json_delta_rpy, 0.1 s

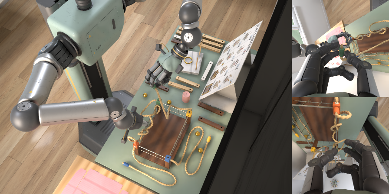R 448 -200 228, -14 42 -90, -95 -31 0, 15, tips 0 -16 145, 23 20 147, 0 16 147, -23 -21 97. L 480 -100 426, -26 -64 -72, 24 68 -69, 11, tips 0 18 147, 23 -15 146, 0 -10 146, -23 22 98. Base. Camera 905 -639 1442, -35 39 -85, 81 59 -6

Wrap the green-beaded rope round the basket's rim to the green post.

{"left": {"position": {"x": 13.5, "y": -23.2, "z": 15.5}, "rotation": {"roll": -1.1, "pitch": 1.6, "yaw": 6.7}, "grip": 0.00}}
